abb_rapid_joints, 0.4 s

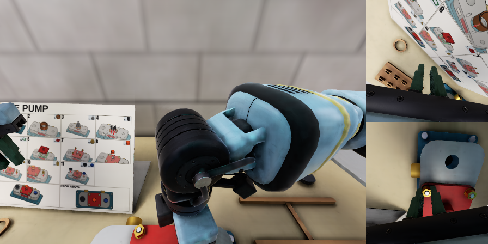R joints 140 15 -87 120 -73 88 -2, 347 -4 101, 0 1 -100, -96 -29 0, 16. L joints 149 70 -90 109 107 -110 -108, 441 386 186, 1 0 -100, 50 -87 0, 14. Torso joints 304. Base. Camera 235 0 409, 86 0 -51, 0 -100 0
T_ROB_R: MoveAbsJ [139.6,15.2,-87.5,119.6,-73.4,87.7,-2.3], vmax, fine, tool0;
T_ROB_R: g_MoveTo 16.1;
T_ROB_L: MoveAbsJ [149.3,70.1,-89.5,108.9,106.6,-109.9,-108.4], vmax, fine, tool0;
T_ROB_L: g_MoveTo 13.8;
Set_torso [304.3];
Set_base [0.0,0.0,0.0];

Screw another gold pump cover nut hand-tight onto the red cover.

T_ROB_R: MoveAbsJ [144.4,15.3,-91.9,119.5,-70.8,83.2,46.7], vmax, fine, tool0;
T_ROB_R: g_MoveTo 0.1;
Set_base [-0.1,0.0,0.0];
